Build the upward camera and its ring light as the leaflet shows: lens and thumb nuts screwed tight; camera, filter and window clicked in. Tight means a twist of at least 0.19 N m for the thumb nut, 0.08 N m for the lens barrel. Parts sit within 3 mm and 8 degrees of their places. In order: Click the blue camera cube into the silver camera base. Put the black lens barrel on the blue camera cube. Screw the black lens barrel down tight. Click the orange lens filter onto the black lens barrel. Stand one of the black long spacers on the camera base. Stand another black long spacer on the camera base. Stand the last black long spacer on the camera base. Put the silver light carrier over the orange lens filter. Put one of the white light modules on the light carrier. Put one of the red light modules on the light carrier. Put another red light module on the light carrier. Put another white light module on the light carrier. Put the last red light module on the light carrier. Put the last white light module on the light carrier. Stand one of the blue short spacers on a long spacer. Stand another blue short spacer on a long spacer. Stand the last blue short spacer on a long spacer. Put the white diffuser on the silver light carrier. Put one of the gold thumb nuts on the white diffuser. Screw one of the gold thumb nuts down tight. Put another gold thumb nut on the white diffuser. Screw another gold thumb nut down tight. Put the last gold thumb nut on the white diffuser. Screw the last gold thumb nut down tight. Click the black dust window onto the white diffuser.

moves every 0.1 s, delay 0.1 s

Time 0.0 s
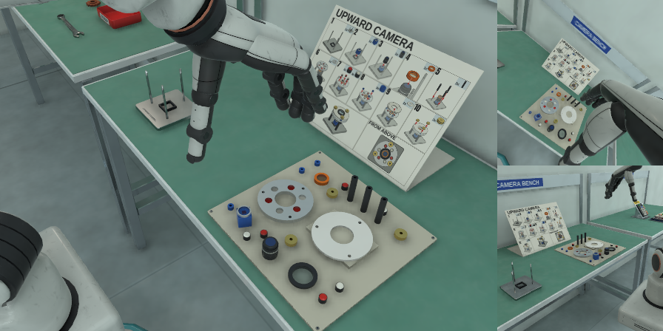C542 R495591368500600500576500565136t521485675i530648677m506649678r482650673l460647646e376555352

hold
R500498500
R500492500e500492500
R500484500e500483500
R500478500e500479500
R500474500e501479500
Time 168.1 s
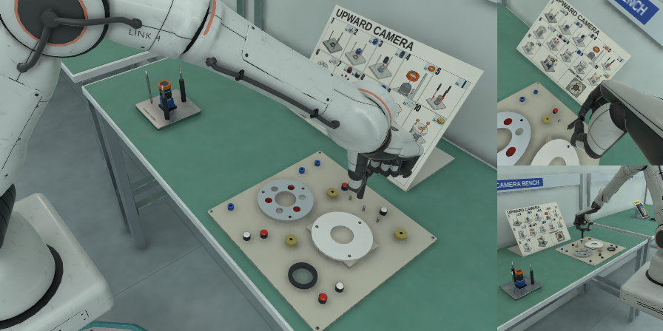C542 R552655409500600505570496571001t525550654i526581656m509563592r486560582l469559574e446541360

R455491535
R456491534
R457491533
R456491534
R456491535
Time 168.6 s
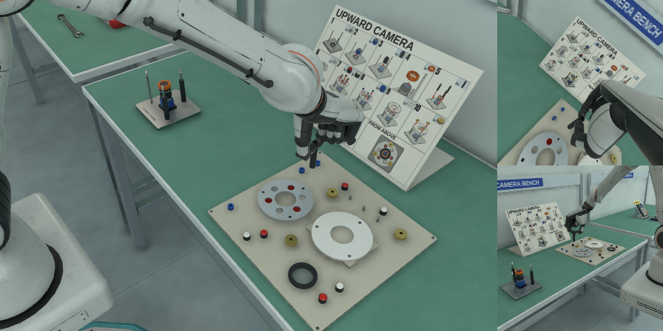C542 R528651428500600505570496571001t525550654i526581656m509563592r486560582l469559574e429533364

R456491534
R457491534
R456491534501499501500
R456491534
R456491534500499500500
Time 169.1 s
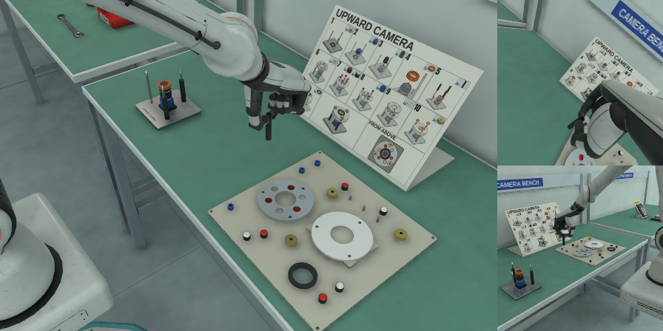C542 R504647448500600505570496572001t525550654i526581656m509563592r486560582l469559574e416529364

R457491534
R456491535
R456491534
R457491533
R455491534
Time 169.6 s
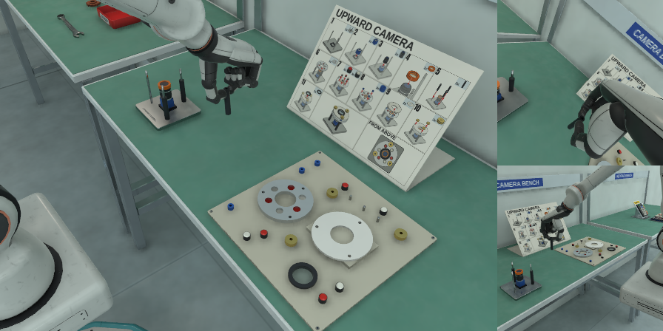C542 R481642466501600504569496572001t525550654i526581656m509563592r486560582l469559574e409528365

R456492534
R457492534501499501500
R456492534
R457492532
R457492532
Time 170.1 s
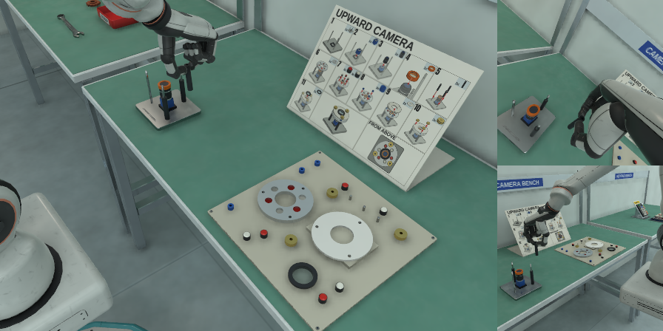C542 R457638486501600505569496572001t525550654i526581656m509563592r486560582l469559574e405528370

R457492533
R458493532
R459493531
R464494527
R472498521
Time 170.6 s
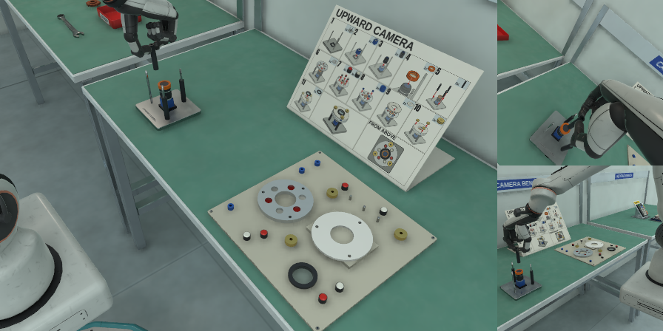C542 R435634503501600504569496572001t525550654i526581656m509563592r486560582l469559574e402531380

R483507512
R492513505
R497510501
hold
hold
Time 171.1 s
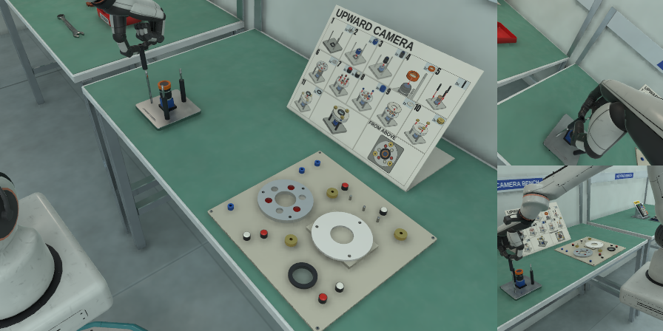C542 R430638508500600505569496573001t525550654i526581656m509563592r486560582l469559574e401533384

hold
hold
hold
R502499498
hold
hold
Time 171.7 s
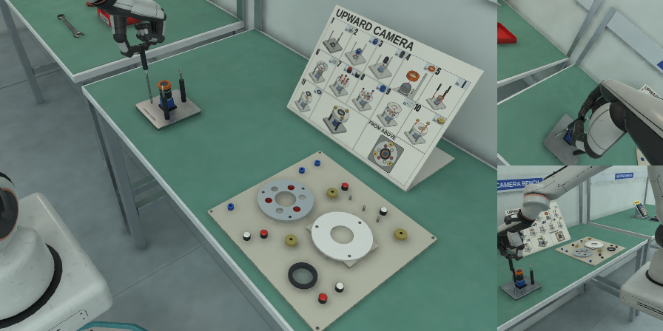C542 R430638507500600505569496573001t525550654i526581656m509563592r486560582l469559574e401533384

Rt500503499i501496498r500501499
hold
hold
R499499499500500501500
R498499499
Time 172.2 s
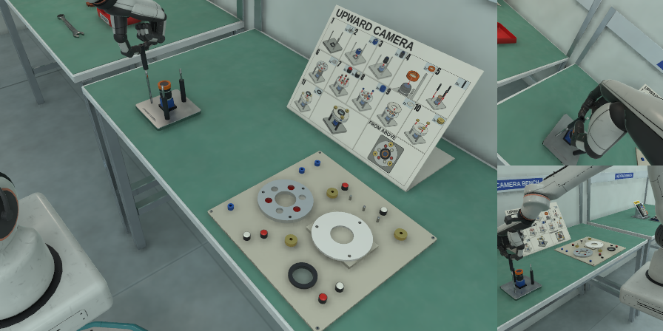C542 R430638507500600505569497573001t524550654i526581656m509563592r486560581l469559574e401533384

R499501499501500501500
R499503499
R500504498
R500504498
hold
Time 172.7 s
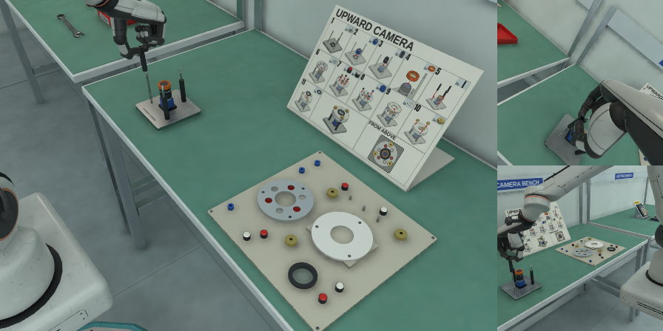C542 R430640507499600506569497573001t524550654i526581656m509563592r486560581l469559574e401533384

hold
hold
R500507499
R500517499
R500525499
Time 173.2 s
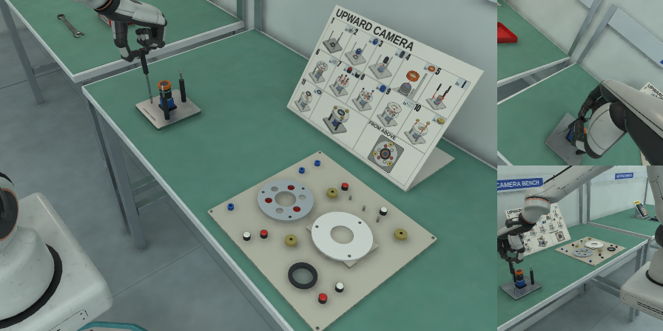C542 R430644507499600505569497573001t524550654i526581656m509563592r486560581l469559574e401534386

R500527499500500500500
R500528498
R499528498
R499527498
R499525498
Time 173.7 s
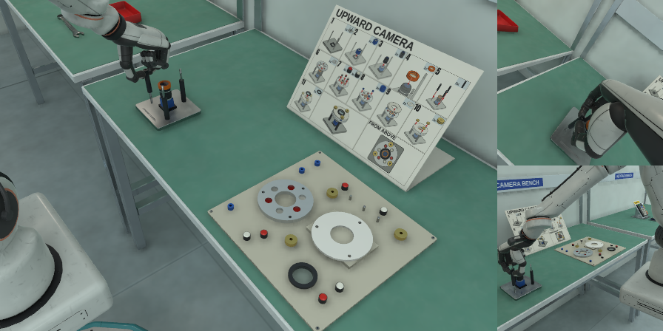C542 R430660508499600505569497573000t524551654i526581656m509563592r486560581l469559574e402537393

R499519498
R499510498
R499504498
hold
hold
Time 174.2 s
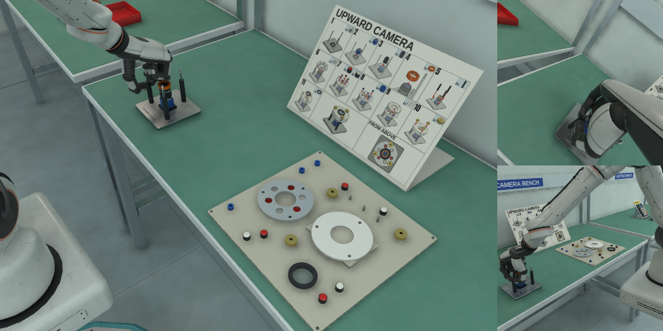C542 R430666507499600505569497573000t524551654i526582656m509563592r486560581l469559574e402539396

hold
Rt500501500i500498499
Rt500499500i500499500
Ri500501500
R499497498500499500500t500498500i500501500
R499492498t500498500i500502500
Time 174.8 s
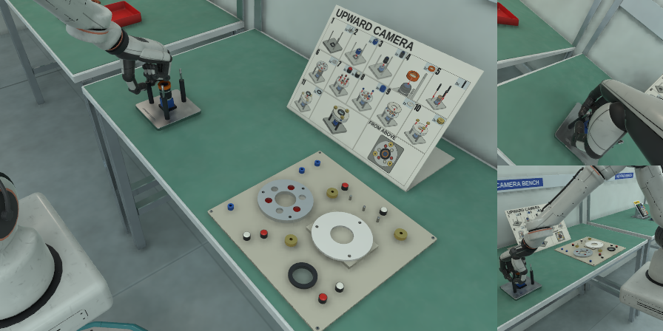C542 R429665507499600505568497573003t524550654i526584657m509563592r486560581l469559574e402539396

R500484499t500497500i500502499
R500473499t500496500i499504499m500499505r500498504l500499502
R500466499500501500500m500499508r500497505l501496505
R500462499m500499510r500496506l501497505
R500463499m500500503r500497505l500499503
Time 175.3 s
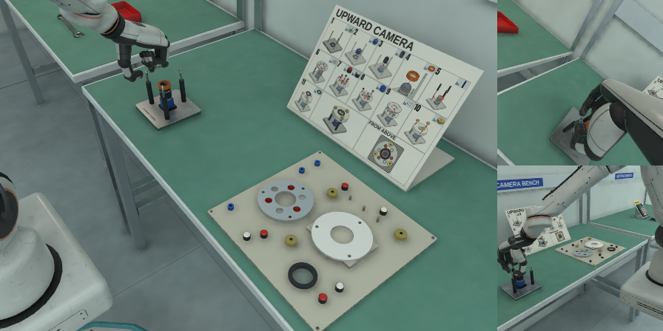C542 R429651507499600505569497573009t524545654i525589656m509562600r486557587l470555578e402535389

R500470499m499500503r500500503l500500502
R500480499m499500503r500500503l501499503
R500490499r500500503l501499503
Rm500500503r500500503l501500503
Rr500501502
